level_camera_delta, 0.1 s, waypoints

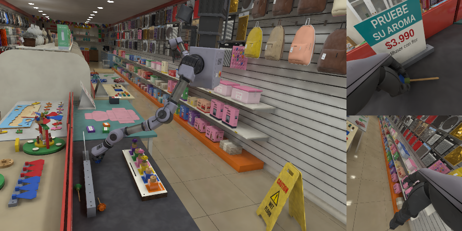R 28 136 2509, 14 98 16, 24 -19 95, 96, tips 15 -12 123, 26 105 124, 5 106 125, -16 106 122, -40 102 103. L -421 725 1325, -6 97 24, 96 -1 27, 2, tips 14 -34 124, 21 -58 126, 5 -44 70, -11 -40 63, -27 -38 56. Base. Camera 745, 2 28 96, 100 -8 0

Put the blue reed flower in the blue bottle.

R500500500500500500500 L500496500500500500498t501494498i499506498m500500497r500500497l500499498 B500500500
